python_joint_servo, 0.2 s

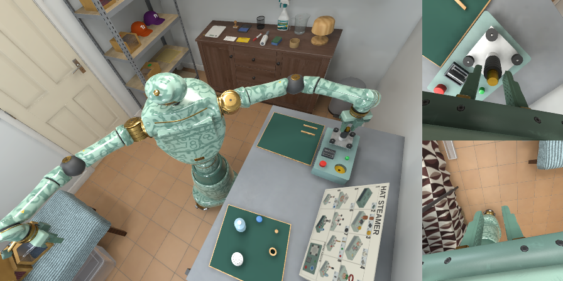R joints 114 64 -95 42 -140 130 -35, 460 -644 277, 0 -1 -100, -57 -82 0, 32. L joints 64 94 -60 51 128 -110 -19, 257 770 176, 0 0 -100, 20 98 0, 37. Torso joints 370. Base. Camera 740 151 1072, -58 -5 -81, 19 96 -19
right.servo_j([1.985, 1.109, -1.658, 0.724, -2.448, 2.265, -0.608])
right.gripper.move(0.032)
left.servo_j([1.116, 1.647, -1.050, 0.898, 2.241, -1.917, -0.324])
left.gripper.move(0.037)
torso.move(0.370)
base.move(0.000, 0.000, 0.000)

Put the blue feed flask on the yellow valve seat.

right.servo_j([1.985, 1.108, -1.658, 0.724, -2.448, 2.264, -0.608])
left.servo_j([1.146, 1.659, -0.965, 0.950, 2.249, -2.053, -0.210])
left.gripper.move(0.042)
